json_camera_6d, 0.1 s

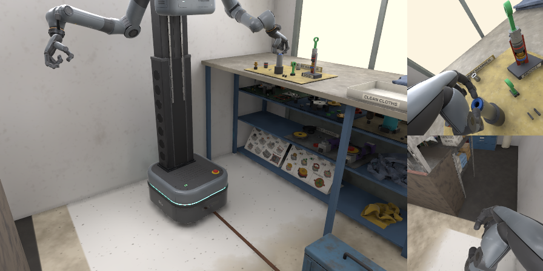R -604 -307 1324, 61 79 11, -75 61 -23, 22, tips 17 19 107, 26 73 109, 6 44 75, -13 40 66. L 434 -462 1736, 2 92 39, -83 23 -51, 10, tips 17 -27 109, 25 -62 110, 6 -45 64, -14 -43 57. Base. Camera 1242, -2 -92 -40
{"right": {"position": [-0.604, -0.307, 1.324], "rotation": [0.250, -0.060, -0.966, -0.754, 0.614, -0.233], "gripper": 0.022, "thumb": [0.017, 0.019, 0.107], "index": [0.026, 0.073, 0.109], "middle": [0.006, 0.044, 0.075], "ring": [-0.013, 0.040, 0.066]}, "left": {"position": [0.434, -0.462, 1.736], "rotation": [0.558, 0.317, -0.767, -0.830, 0.230, -0.508], "gripper": 0.010, "thumb": [0.017, -0.027, 0.109], "index": [0.025, -0.062, 0.110], "middle": [0.006, -0.045, 0.064], "ring": [-0.014, -0.043, 0.057]}, "base": [0.000, 0.000, 0.000]}

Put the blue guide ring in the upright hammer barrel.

{"right": {"position": [-0.604, -0.307, 1.324], "rotation": [0.250, -0.059, -0.966, -0.755, 0.613, -0.233], "gripper": 0.023, "thumb": [0.017, 0.018, 0.107], "index": [0.026, 0.073, 0.109], "middle": [0.006, 0.044, 0.075], "ring": [-0.013, 0.040, 0.066]}, "left": {"position": [0.433, -0.461, 1.737], "rotation": [0.558, 0.318, -0.766, -0.830, 0.230, -0.509], "gripper": 0.009, "thumb": [0.017, -0.026, 0.109], "index": [0.025, -0.062, 0.110], "middle": [0.006, -0.044, 0.064], "ring": [-0.013, -0.043, 0.057]}, "base": [0.000, 0.000, 0.000]}
